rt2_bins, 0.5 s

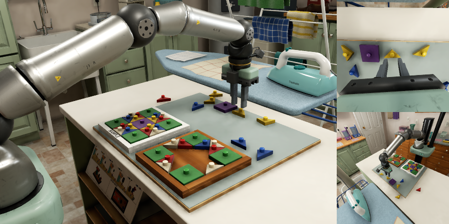R 756 30 61, 0 1 -100, 11 -99 -1, 28. Base. Camera 35 -686 473, 49 78 -40, 83 -56 -7

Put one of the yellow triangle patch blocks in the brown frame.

0 133 130 124 126 130 119 190 128 128 128
